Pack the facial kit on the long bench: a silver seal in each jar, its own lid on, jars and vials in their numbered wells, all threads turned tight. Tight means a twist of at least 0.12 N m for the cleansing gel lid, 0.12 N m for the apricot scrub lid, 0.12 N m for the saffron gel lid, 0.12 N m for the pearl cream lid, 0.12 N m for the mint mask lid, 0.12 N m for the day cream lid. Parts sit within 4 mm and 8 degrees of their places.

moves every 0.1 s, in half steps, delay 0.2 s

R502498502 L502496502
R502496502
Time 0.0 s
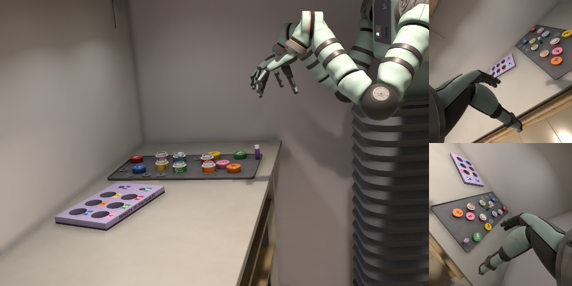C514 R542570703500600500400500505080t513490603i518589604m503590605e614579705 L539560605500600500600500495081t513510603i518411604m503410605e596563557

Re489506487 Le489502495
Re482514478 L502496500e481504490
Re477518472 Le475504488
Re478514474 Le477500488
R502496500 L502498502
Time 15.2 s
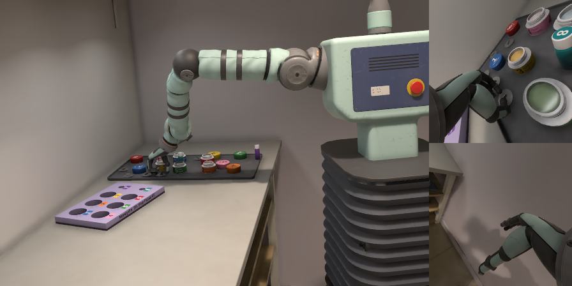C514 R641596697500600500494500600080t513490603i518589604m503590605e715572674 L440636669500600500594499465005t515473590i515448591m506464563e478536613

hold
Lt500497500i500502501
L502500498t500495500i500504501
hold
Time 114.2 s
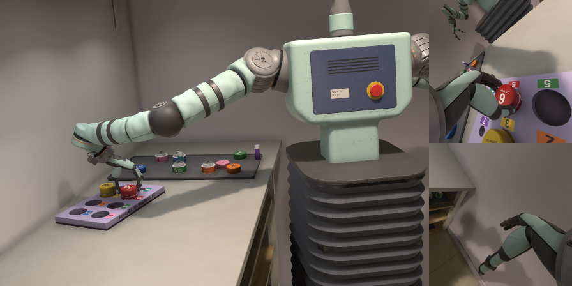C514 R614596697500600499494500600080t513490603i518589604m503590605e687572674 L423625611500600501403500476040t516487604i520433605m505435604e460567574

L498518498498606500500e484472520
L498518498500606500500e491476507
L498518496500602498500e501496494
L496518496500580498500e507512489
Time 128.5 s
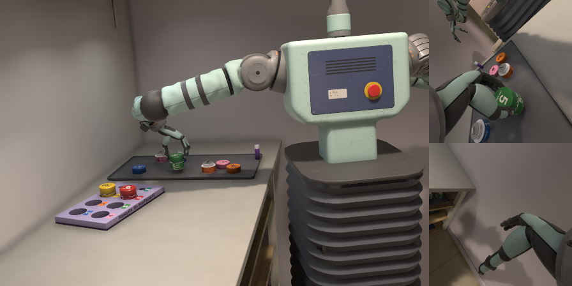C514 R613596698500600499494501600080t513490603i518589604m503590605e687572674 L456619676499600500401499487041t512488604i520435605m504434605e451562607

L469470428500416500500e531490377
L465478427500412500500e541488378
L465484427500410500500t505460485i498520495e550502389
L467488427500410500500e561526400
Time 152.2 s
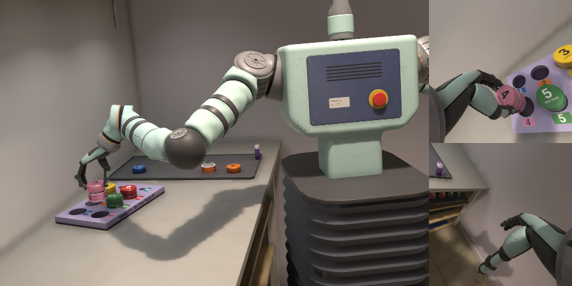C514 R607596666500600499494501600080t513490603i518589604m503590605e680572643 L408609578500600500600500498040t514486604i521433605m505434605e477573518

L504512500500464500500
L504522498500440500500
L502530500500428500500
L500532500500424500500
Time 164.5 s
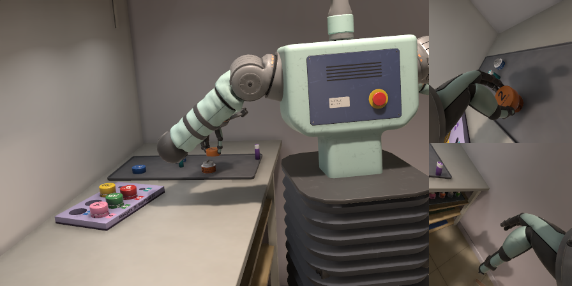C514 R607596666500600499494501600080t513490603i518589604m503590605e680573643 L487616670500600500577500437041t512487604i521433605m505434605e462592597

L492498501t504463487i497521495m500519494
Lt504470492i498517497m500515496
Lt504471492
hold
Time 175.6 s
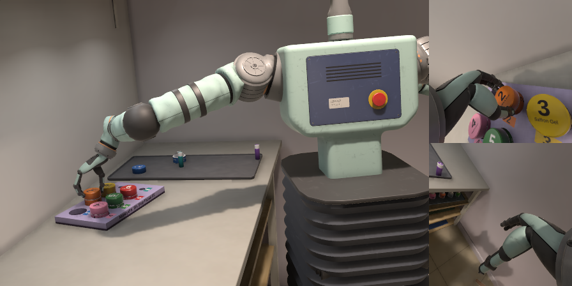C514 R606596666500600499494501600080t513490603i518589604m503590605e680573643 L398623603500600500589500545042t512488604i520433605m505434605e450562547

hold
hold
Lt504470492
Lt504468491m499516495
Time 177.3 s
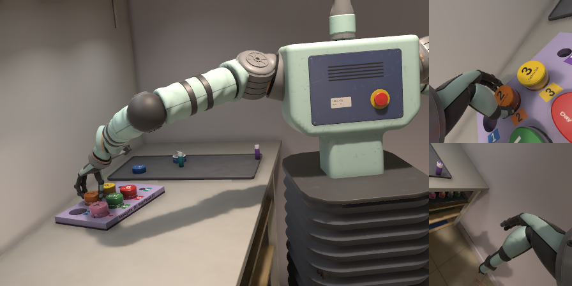C514 R607596666500600500494500600080t513490603i518589604m503590605e680573643 L398626603500600500587500451041t513486604i520432605m503433604e455554535

L496518496498562500500e513562491
L496518496500574498500e523608492
L500518498500588498500
L502518500502576500500
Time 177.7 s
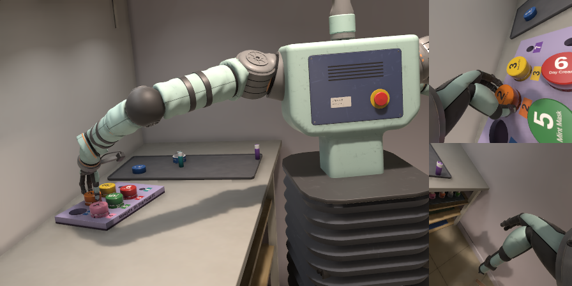C514 R607596666500600499494501600080t513490603i518589604m503590605e680573643 L398626603499600499551500414040t519486604i520432605m502435604e454551535

L502518500502552500500
L502518498500528500500
L504518496498512498500
hold
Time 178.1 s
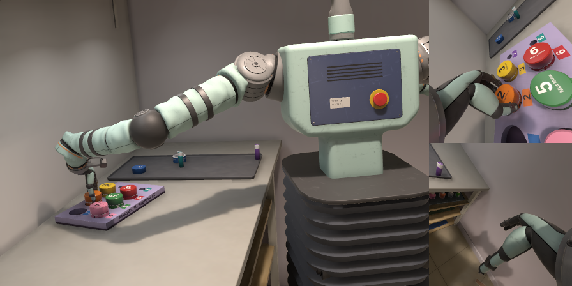C514 R607596666500600500494500600080t513490603i518589604m503590605e680573643 L397626603499600501507501400039t523486604i519432605m502436604e455565539

hold
L502506496498494500500t498469491i499519497m502515496
L502498498498486500500t498487498i500507499m501506499
L502496498500484500500t500501500i499500500m499500500
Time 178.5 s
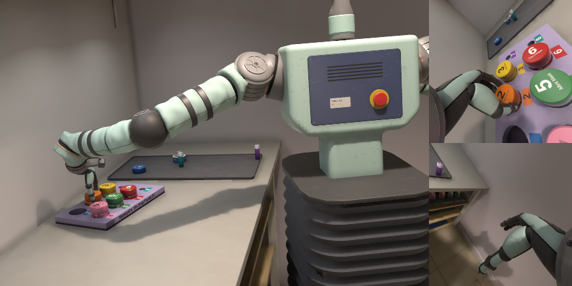C514 R607596666500600500494500600080t513490603i518589604m503590605e680573643 L397626603500600501506501400039t523486604i519432605m502436604e454565541

L504496498500486500500i499499500m500499500
L504496498500490500500t501501500i499498500m500498500
Lt501501500i500498500m500498500
L504494498t500504500i500495500m500495500
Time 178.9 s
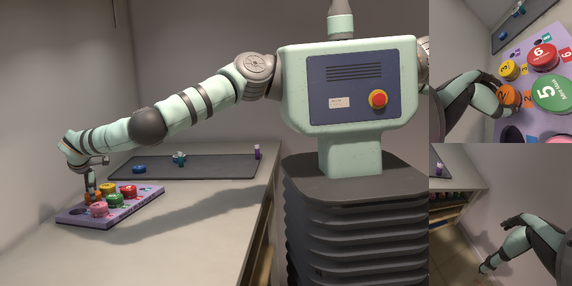C514 R606596666500600499494501600080t513490603i518589604m503590605e680573643 L397625603500600500517500401044t522489604i519430605m501434604e455563538

L502492498t495509500i501492500m502489500
L502488498t493507500m503491500
L502480500t493504500i500498500m503496501
L505464506500498500500t495501500i500502500
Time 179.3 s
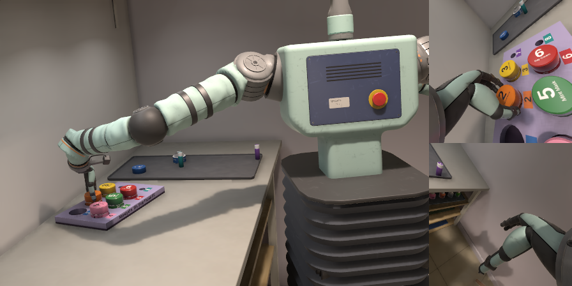C514 R607596666500600499494501600080t513490603i518589604m503590605e680573643 L397624603500600500518500402057t520495604i520424605m502426604e455562537

L510450517500494500500t497500500
L520458546500488500500t498500500m501501500e486454505
L529474576500482500500
L534486589500478500500
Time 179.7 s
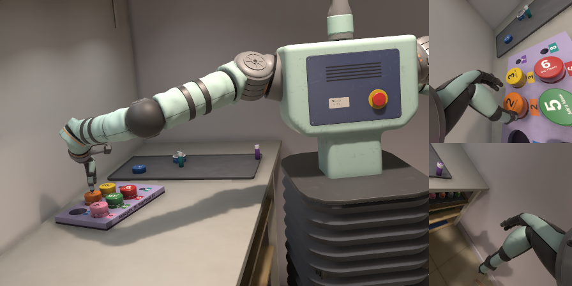C514 R606596666500600500494500600080t513490603i518589604m503590605e680573643 L399617606500600500521500402060t514497604i520424605m505425605e455557536

L536494591502478500500e476470542
L534500587502478502500e476478550
L529504578502480502500
L523508556502486500500
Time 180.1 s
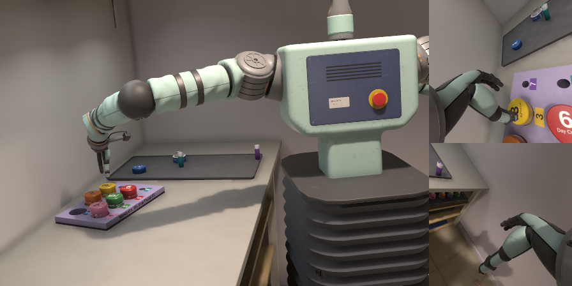C514 R607596666500600499494501600080t513490603i518589604m503590605e680573643 L406615626500600500537500407059t513497604i520424605m505425605e449548543

L515510535500492500500
L509508515500496500500
L504504502
L502500498
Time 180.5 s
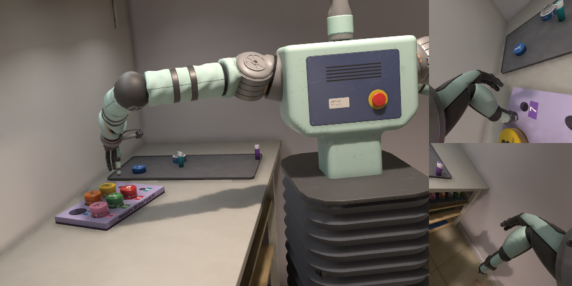C514 R606596666500600499494501600080t513490603i518589604m503590605e680573643 L410618637500600499545500411059t513497604i520424605m505425605e446544554

hold
hold
hold
B507498500
B520494500
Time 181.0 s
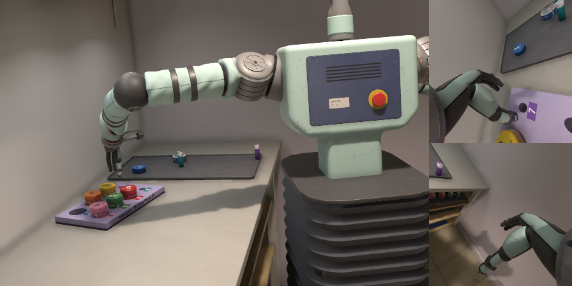C514 R607596666500600499494501600080t513490603i518589604m503590605e680573643 L410619637500600500545500411059t513497604i520424605m505425605e445544554

B534491500
B545488500
B552485500
B556484500
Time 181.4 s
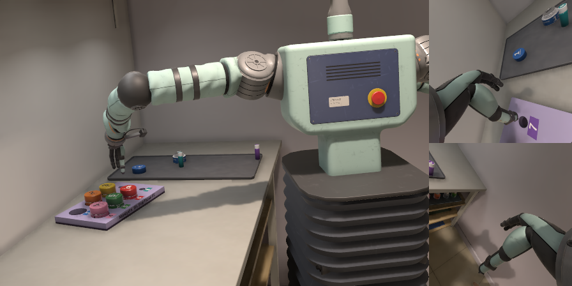C514 R609596676500600500494500600080t513490603i518589604m503590605e682573651 L412618647500600501545501411059t513497604i520424605m505425605e447544563

B556485500
B552486500
B544488500
B533491499
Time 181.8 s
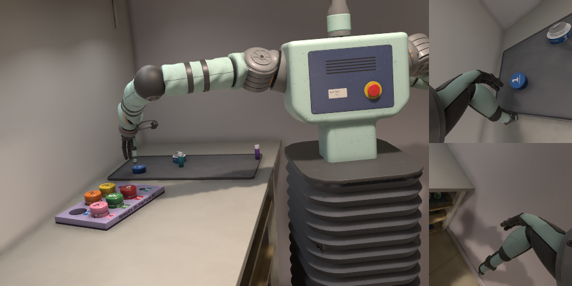C514 R614597703500600499494501600080t513490603i518589604m503590605e687573676 L418619674500600499545500411059t513497604i520424605m505425605e452544587

B520494499
hold
hold
hold
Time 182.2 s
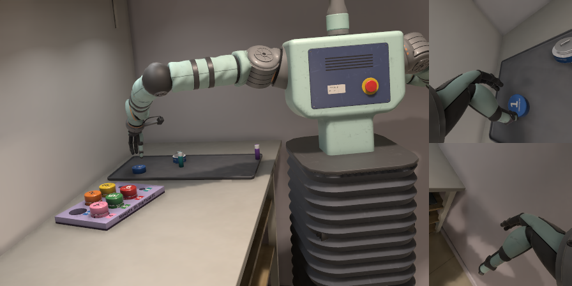C514 R617597716500600499494501600080t513490603i518589604m503590605e690573691 L421619687500600499545500411059t513497604i520424605m505425605e456544602

hold
hold
hold
hold
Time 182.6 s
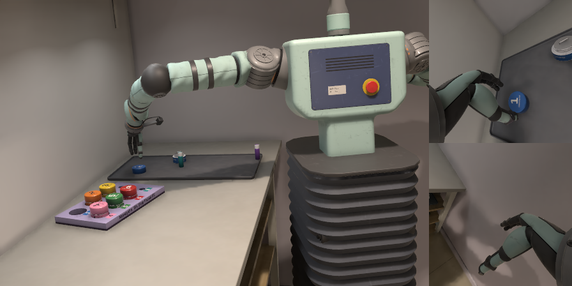C514 R617596714500600500494500600080t513490603i518589604m503590605e690573691 L420619685500600500545500411059t513497604i520424605m505425605e456544603

hold
hold
hold
L500502500
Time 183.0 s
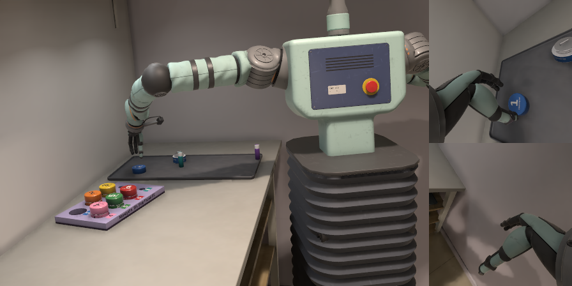C514 R617596714500600499494501600080t513490603i518589604m503590605e690573691 L420619686500600500545500411059t513497604i520424605m505425605e456544603

L500510502
L500524500
L500536498
L502534498
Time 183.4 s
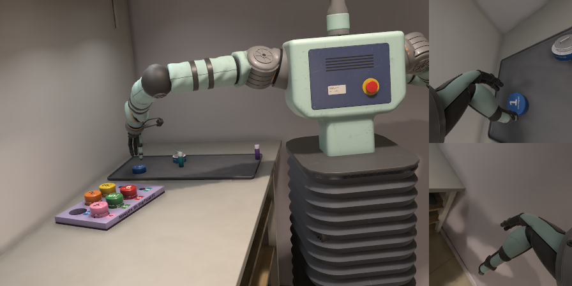C514 R617596715500600499494501600080t513490603i518589604m503590605e690573691 L420621686500600500545500411059t513497604i520424605m505425605e455545604

L502530498
L502524498
L502516498
L502508498
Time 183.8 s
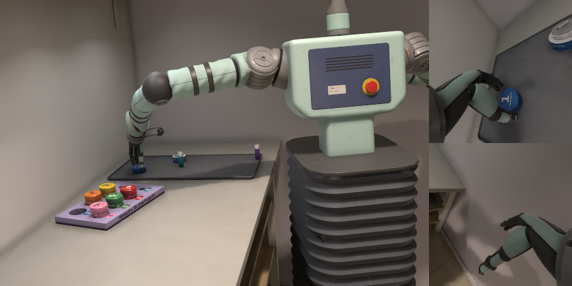C514 R617596714500600500494501600080t513490603i518589604m503590605e690573691 L420629686500600500545500411059t513497604i520424605m505425605e455550605

L502502498
hold
L502498498
hold
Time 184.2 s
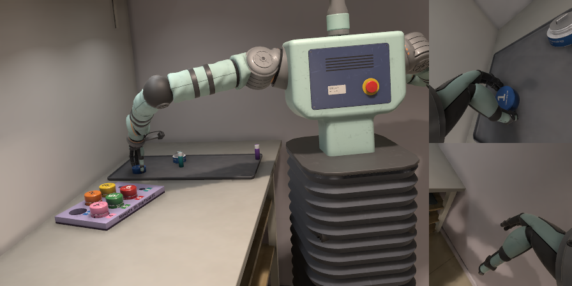C514 R617596714500600499494501600080t513490603i518589604m503590605e690573691 L420632686500600500545500411059t513497604i520424605m505425605e455553605

hold
Lt499495500i500503500m500503500
Lt499493500i500506500m500505500
Lm500505500
Lt500495500i500505500m500505500
Lt500495500i500505500m500505500
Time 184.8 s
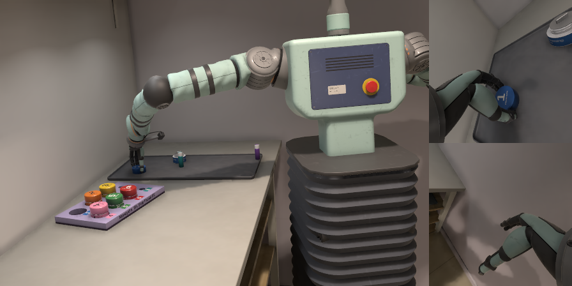C514 R617596714500600499494501600080t513490603i518589604m503590605e690573691 L420632686500600500545500411053t513493604i520427605m505428605e455553605

Li500505500m500505500
Lt501494500i500503500m500503500
Lt502478497i499509499m500509498
Lt503464490i499517497m500516495
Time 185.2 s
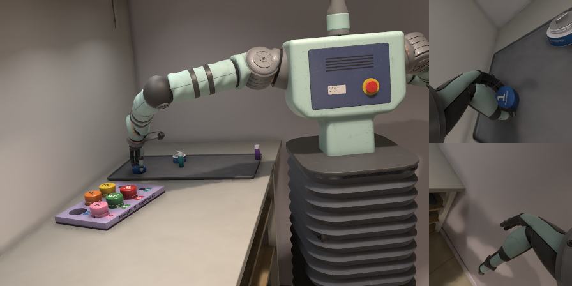C514 R617596714500600499494501600080t513490603i518589604m503590605e690573691 L420632686500600500545500411045t512490604i520432605m505433605e455553605

Lt504461486i498520496m499519493
L502494498t504460485i498522495m499521493
L502488498m499522493
L504478500500498500500t503461485
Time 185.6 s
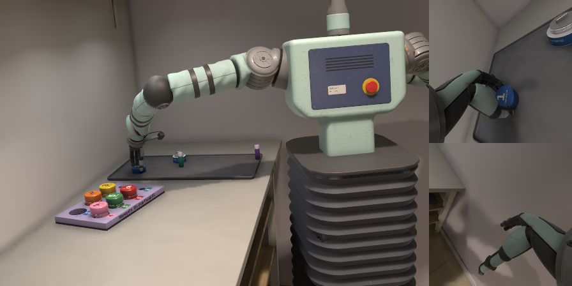C514 R617596714500600499494501600080t513490603i518589604m503590605e690573691 L420632686500600500545500411041t513487604i520432605m505433605e455553605

L511456505500488500500
L523438510500476500500
L549440526500462500500
L570448540500448500500
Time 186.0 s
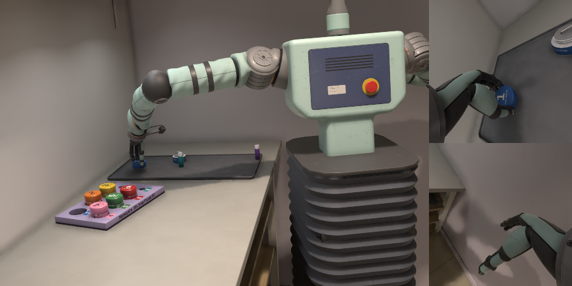C514 R617596714500600499494501600080t513490603i518589604m503590605e690573691 L421625687500600500551500414041t513487605i520433605m504433605e455549605

L583462553500438500500
L589476556500434500500
L587484554502438500500e490518593
L581490549502444500500e498552591
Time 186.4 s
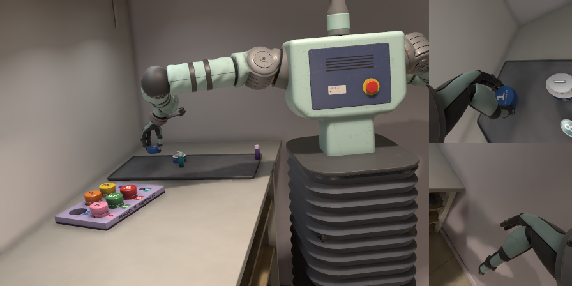C514 R617596714500600500494500600080t513490603i518589604m503590605e690573691 L437616697500600499581499441041t513486605i520433605m504433605e454547610

L566494538500460500500
L549496528500476500500
L527502514500486500500
L511500505
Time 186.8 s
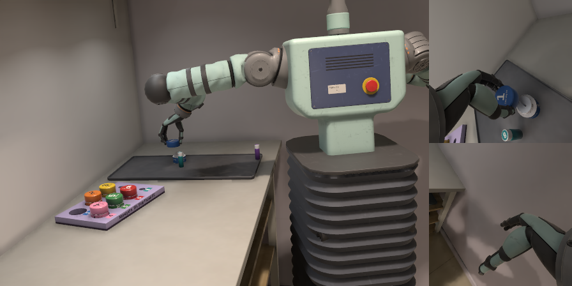C514 R617596715500600499494501600080t513490603i518589604m503590605e690573691 L453615706500600500596500473041t513486605i520433605m504433605e453554628

hold
hold
hold
L502502498
L504510496
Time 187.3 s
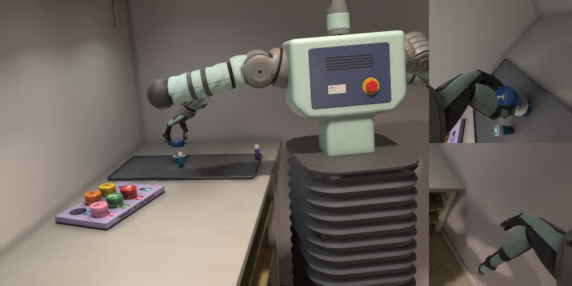C514 R617596714500600499494501600080t513490603i518589604m503590605e690573691 L455616708500600500597500477041t513486605i520433605m504433605e454559633

L504520496
L502528498t502461485
L502528498
L502522498
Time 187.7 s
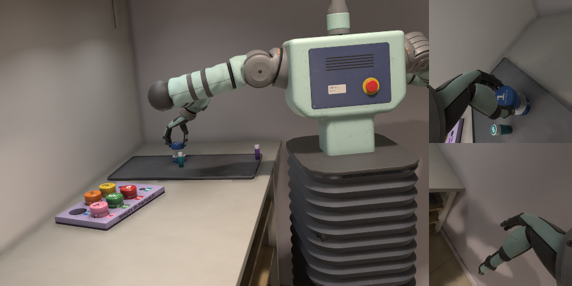C514 R617596714500600499494501600080t513490603i518589604m503590605e690573691 L456619708500600499597500477041t513486605i520433605m504433605e454561632

L502514498
L502506498
L502500498502498500500
hold
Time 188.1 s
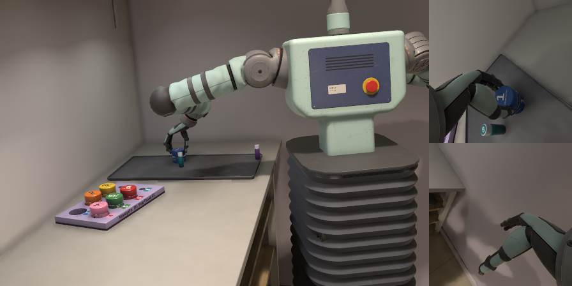C514 R617596714500600499494501600080t513490603i518589604m503590605e690573691 L456625708500600499597500477041t512486605i520433605m504433605e455565633

L502500498500500500500
hold
hold
Le509534493
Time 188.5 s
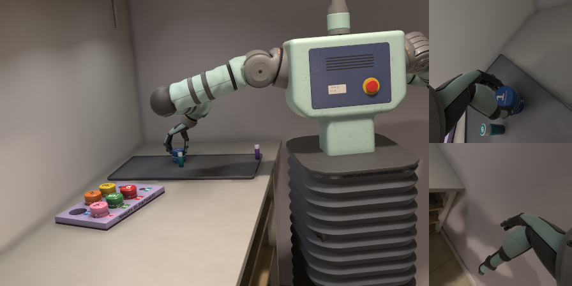C514 R617596714500600499494501600080t513490603i518589604m503590605e690573691 L456625708500600500597500478041t511486604i521433605m504433605e456565632

Le519564486
L502500498e529576485
Le535578489
Le537572493
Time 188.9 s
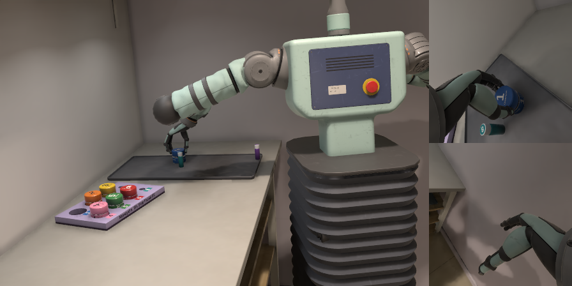C514 R617596714500600499494501600080t513490603i518589604m503590605e690573691 L456625708500600500597500478041t511486604i521433605m504433605e457571631

hold
hold
L500504498
L500508498500502500500
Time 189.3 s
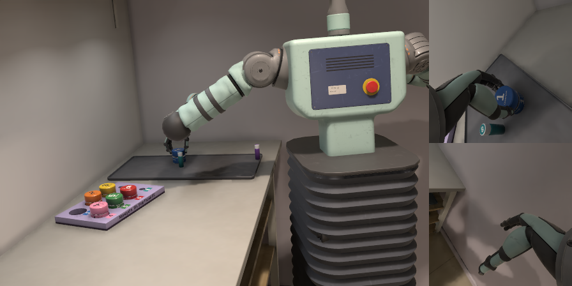C514 R617596714500600499494501600080t513490603i518589604m503590605e690573691 L456625708500600500597500478041t511486604i521433605m504433605e463584629

L500508496500510500500
L500510496500524500500
L500512496498554498500
L500510496498582498500
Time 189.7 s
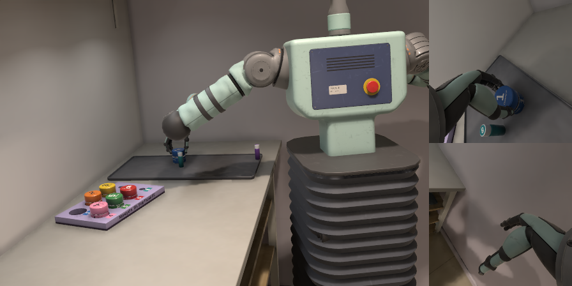C514 R617596714500600500494500600080t513490603i518589604m503590605e690573691 L456625708500600500596501472041t511487604i521433605m504433605e463583628

L498512496500598500500
L498512496500604498500t505461485i497522495m501522493
L500512496498608498500
L502514496498608498500
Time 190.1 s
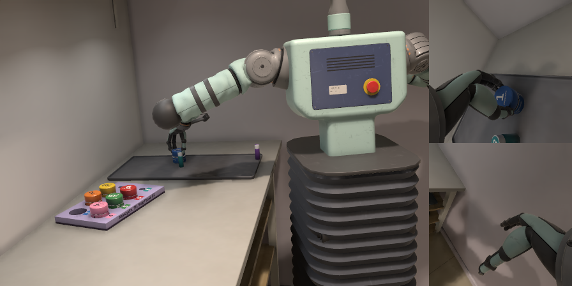C514 R617596714500600500494500600080t513490603i518589604m503590605e690573691 L456625708500600500561500421041t511487604i520433605m504433605e458572618

L498512496500596498500
L492510497500584500500e497496516
L492510497500584500500e507556513
L496512498500596498500
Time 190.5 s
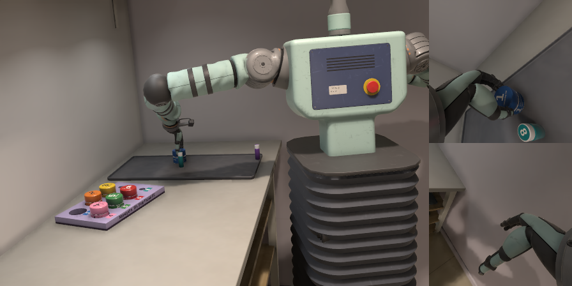C514 R617596714500600500494500600080t513490603i518589604m503590605e690573691 L456625708499600499490499400041t511487604i520433605m506433605e453553617

L498512498500606498500
L498510498500608498500
L498510500498608498500
L498510500498608500500
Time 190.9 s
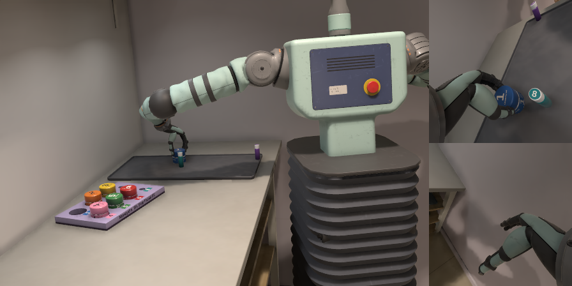C514 R617596714500600500494500600080t513490603i518589604m503590605e690573691 L455625708499600500426500433041t512487604i520433605m506433605e455565624

L498510500500608500500
L498510500498608500500
L500510500498606500500
L500510500498606500500
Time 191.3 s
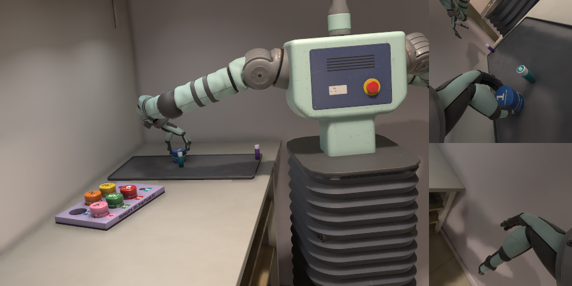C514 R617596714500600500494500600080t513490603i518589604m503590605e690573691 L455625708500600501400500508041t513487604i520433605m506433605e459569645

L500510502500608502500e522490560
L500510502500608502500e514478543
L500510500498608500500e507474530
L500510500498608500500e499476514
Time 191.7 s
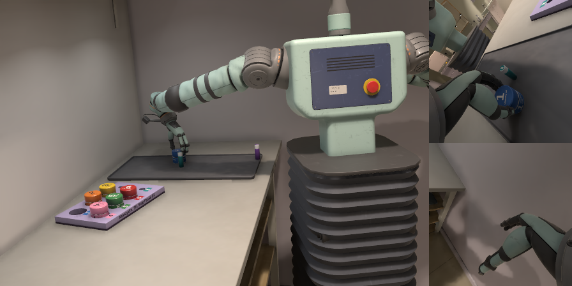C514 R617596714500600500494500600080t513490603i518589604m503590605e690573691 L455625708500600501437499577041t513487604i520433605m506433605e464568660

L500510500498606500500e494482499
L502510500500606498500e491496485
L502510498500594498500
L502508498498568500500
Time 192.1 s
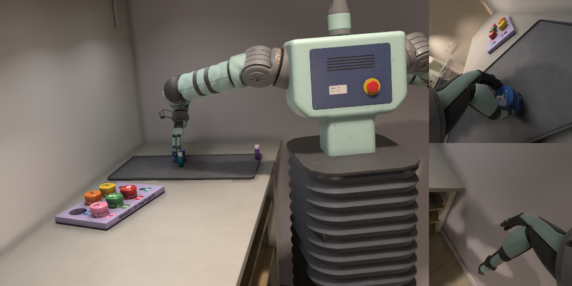C514 R617596714500600500494500600080t513490603i518589604m503590605e690573691 L455626708499600500512500599041t512487604i520433605m506433605e463561663

L502508500498540500500
L502508500500518498500
hold
hold
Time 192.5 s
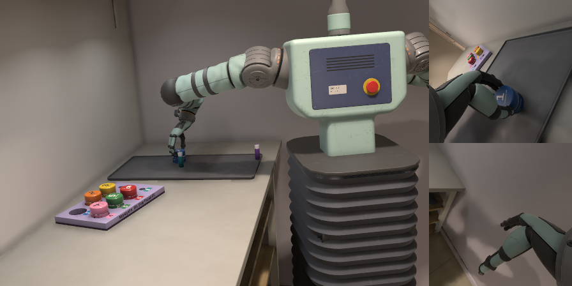C514 R617596714500600500494500600080t513490603i518589604m503590605e690573691 L456626708499600500554500584041t512487604i520433605m506433605e461562659

L502500498
L502492498500492500500
L500478496500460500500
L495464492500424500500
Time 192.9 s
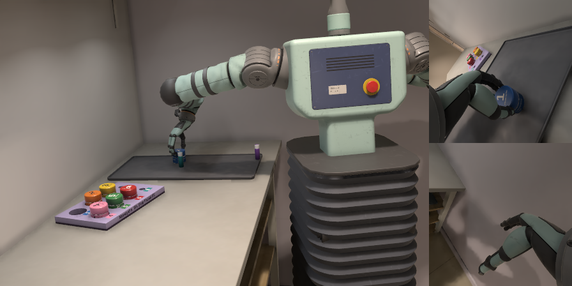C514 R617596714500600499494501600080t513490603i518589604m503590605e690573691 L456625708500600500554500584041t512487604i520433605m506433605e461562658

L491460489500406500500
L489462485500400500500
L486466481500396500500
L484472479500398500500
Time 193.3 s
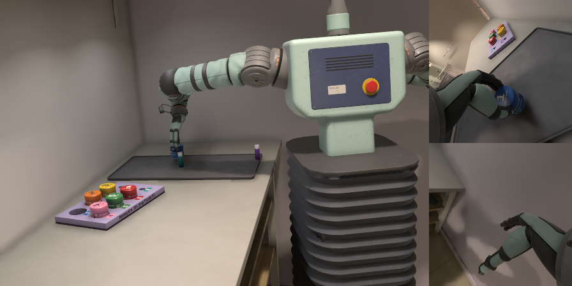C514 R617596715500600499494501600080t513490603i518589604m503590605e690573691 L454619707500600500498500600041t512487604i520433605m506433605e461555661

L484478481500406500500e489494471
L486484483500416500500e488524459
L486486481500416500500e485532449
L484486477500406500500e482510433
